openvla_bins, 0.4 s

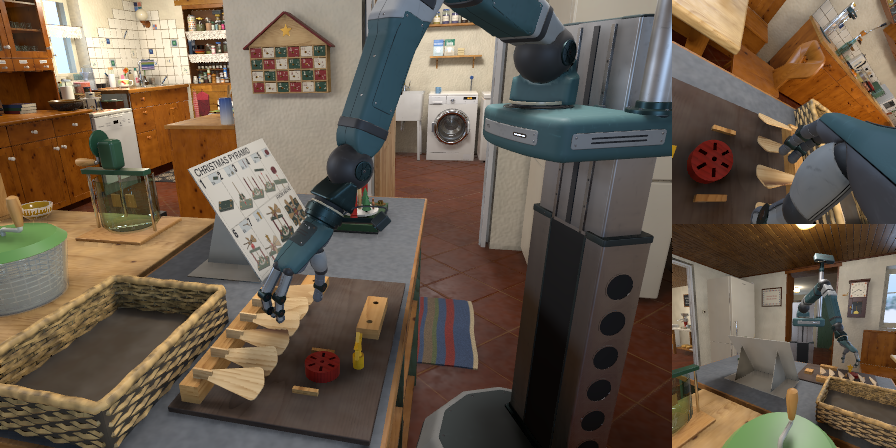R -61 129 745, -5 91 42, -73 25 -63, 66, tips 15 6 124, 21 88 126, 4 87 125. Base. Camera 479, -3 -94 -34

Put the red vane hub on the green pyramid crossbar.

153 163 109 124 121 121 176 128 128 128 128 128 128 128 128 128 128 128 128
